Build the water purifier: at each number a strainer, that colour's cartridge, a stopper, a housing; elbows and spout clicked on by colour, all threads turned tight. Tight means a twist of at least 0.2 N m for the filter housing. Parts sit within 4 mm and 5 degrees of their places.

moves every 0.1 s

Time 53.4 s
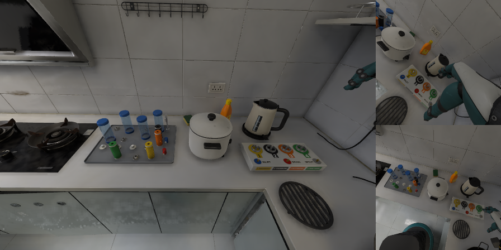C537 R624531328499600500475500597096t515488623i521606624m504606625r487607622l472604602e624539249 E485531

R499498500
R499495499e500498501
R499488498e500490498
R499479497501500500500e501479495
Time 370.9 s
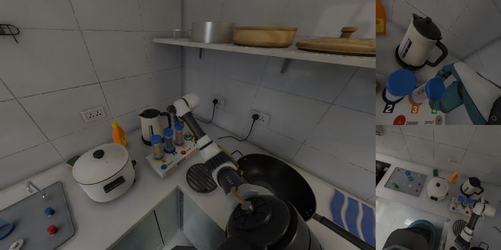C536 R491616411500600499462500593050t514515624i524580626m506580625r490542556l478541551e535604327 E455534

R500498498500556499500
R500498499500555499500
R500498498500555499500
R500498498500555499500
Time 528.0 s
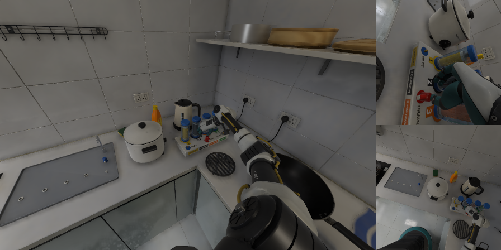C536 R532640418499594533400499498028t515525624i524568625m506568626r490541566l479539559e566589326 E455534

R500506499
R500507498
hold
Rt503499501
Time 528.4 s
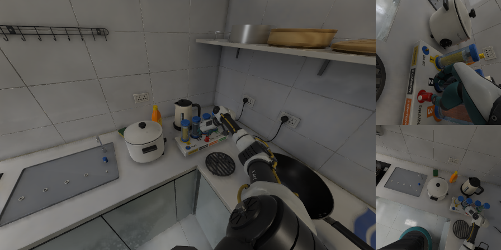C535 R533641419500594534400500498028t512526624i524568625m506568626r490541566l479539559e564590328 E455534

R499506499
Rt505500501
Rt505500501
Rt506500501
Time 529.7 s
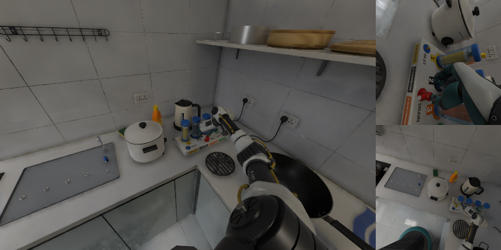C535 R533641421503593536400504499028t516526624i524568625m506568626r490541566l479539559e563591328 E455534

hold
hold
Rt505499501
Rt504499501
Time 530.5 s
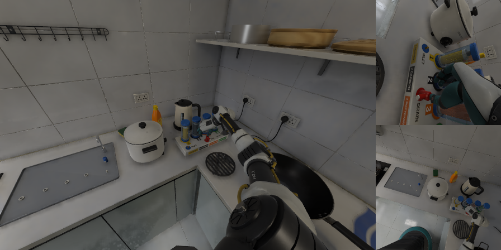C535 R533641420502593536400503499028t517525625i524568625m506568626r490541566l479539559e564591328 E455534

R510505497498500502500
R515507496498500503500t503499500
R513511495498500503500t503496501
R508513495t502494501
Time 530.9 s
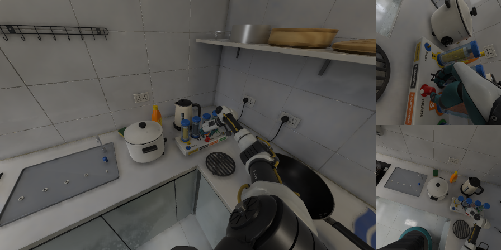C536 R537642419500594534400500499024t517530624i524568625m506568626r490541566l479539559e566589327 E455534

R503510496
Rt501495501
Rt497500500
hold
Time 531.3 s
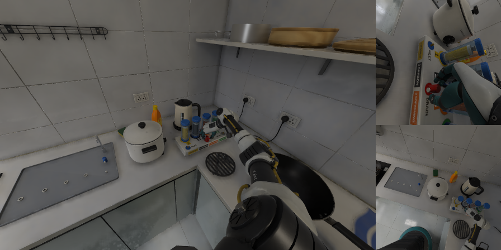C536 R538645418499594534400500499029t518524625i524568625m506568626r490541566l479539559e565590326 E455534

R500497497
hold
Rt499506500i500495500m500494500
hold
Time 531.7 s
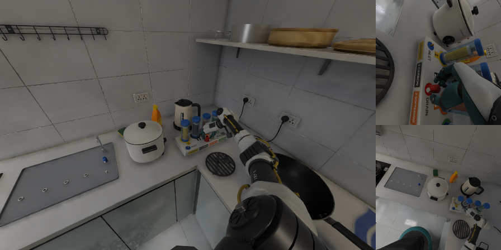C536 R538645419499594534400500499027t515526625i524568625m506567626r490541566l479539559e565590326 E455534

Rt500506500i500495500m500494500
Rt500506500i500495500m500494500
Rt500501500i500495500m500494500
Rt500502499i500499500m500498499
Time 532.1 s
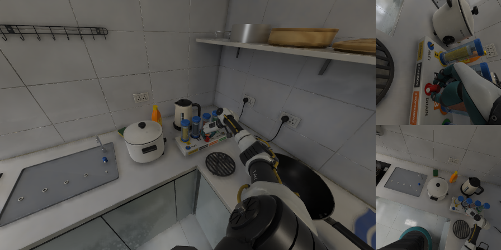C536 R538645419499594534400500499016t515530625i524562626m506561627r490541566l479539559e565590326 E455534

Rt501509498i499498499m500497498r500500499
Rt502517495i499496498m500495497r500500497l500500498
Rt502520493i499492497m500492496
Rt502518494m500491496r500500497l501500497
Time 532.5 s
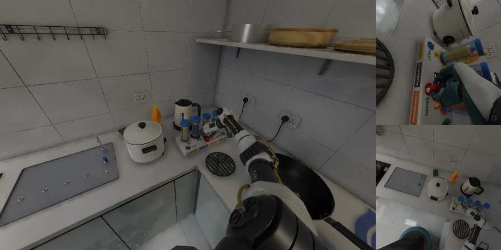C536 R538645419499594534400500499014t515533624i524562625m506561626r490541564l479539558e565590326 E455534

Ri498490497m500490495r500500497
Ri498491497l501501498
Rm499490496r500500497l500500498
R500495498
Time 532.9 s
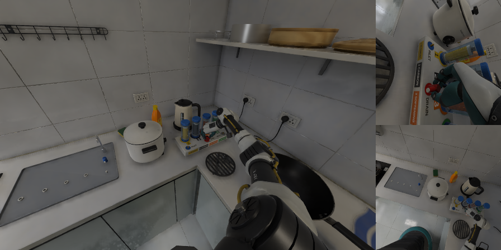C536 R538645419499594534400500499014t515532624i524562625m506561625r490540561l479540555e565590326 E455534

Rr500500497l500500498
R500495498
Rt501518494m500491496r499501497l500501498
hold
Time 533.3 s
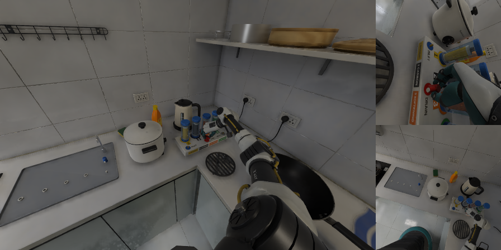C536 R538644419499594534400500499014t515532624i524562625m506560626r490541558l479540553e566589326 E455534

hold
R500500498r500501499l500501499
R500501498
R499501497
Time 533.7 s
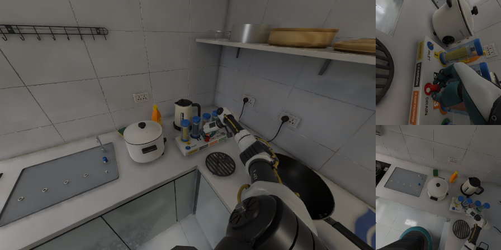C536 R538645419499594534400500499014t515533624i524562625m506561626r490542556l478541552e565590327 E455534

Rr500502499l500501499
hold
R500498498
hold
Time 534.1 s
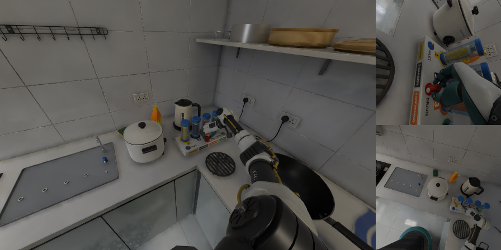C536 R538645419499594534400500499014t515533624i524562625m506561626r490543556l478542551e565590326 E455534

hold
Rt501509498i499496499m500495498
Rt500501500i500499500m500499500
Rt500498500i500502500m500502500
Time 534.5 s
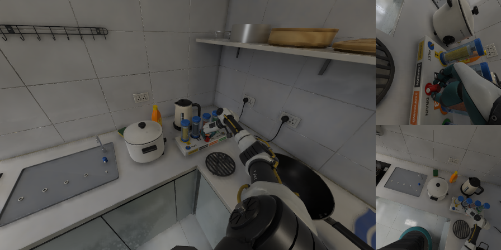C536 R538645419499594534400500499015t515531625i524562625m506561626r490543556l478542551e565590326 E455534

Rt500496500i500504500m500504500
Rt500494500i500507500m500508500r500499502l500499501
Rt500494499i500507500m500507499r500496504l501497503
Rt500497500i500503500m500504500r500499505l501497505
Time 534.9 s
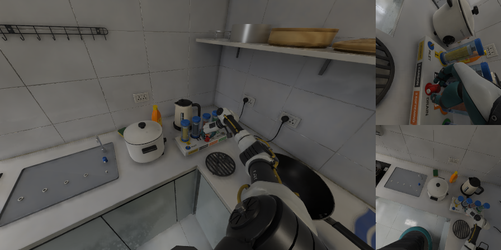C536 R538645419499594534400500499027t514526625i524568625m506568626r490542557l478541552e565590326 E455534

Rr500499503l501499506
R499492498r500500506l500500505
R499483498i500499500
R499477498499501501500r500499505
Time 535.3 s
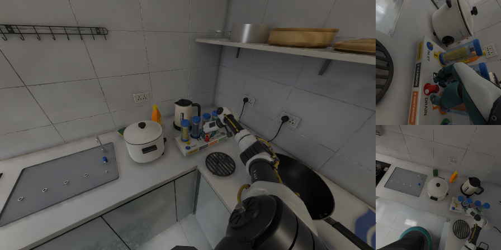C536 R538643419499594534400500499029t514525625i524569625m506569626r490540564l478539558e566589326 E455534

R499477498498503504500r500500502l501500501
R498483498496506509500
R498490499494508513500
R498496500493510515500l500500501
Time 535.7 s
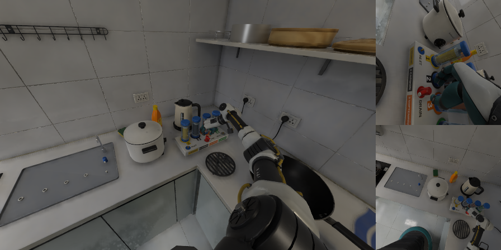C536 R537637419492595529401490505029t514525625i524568625m506569626r490540566l479539559e568586327 E455534

R497498500493511516500
R497498499493510516500
R498497499494509514500
R497498498496506510500
